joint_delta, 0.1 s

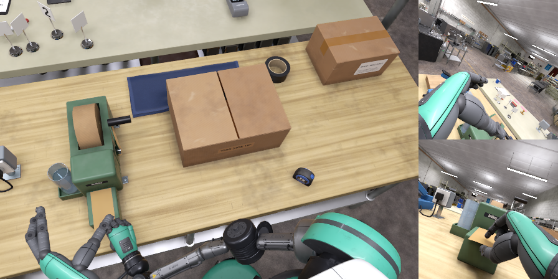R joints 42 -13 -84 42 -47 -79 129, 567 87 77, 78 -6 -62, 55 -40 73, 7, tips 15 31 124, 15 63 126, 6 43 74, -10 40 66, -22 39 60. L joints 48 24 -11 137 23 -92 95, 464 121 586, 63 -72 -29, -77 -61 -18, 96, tips 15 12 123, 21 -106 124, 4 -106 125, -13 -107 122, -28 -104 102. Torso joints 423. Camera 219 106 1202, 24 -39 -89, -77 -64 7

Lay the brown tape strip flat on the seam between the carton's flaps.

R502506503515502496491494t500504500i501494500m500500500r500501500l500500500
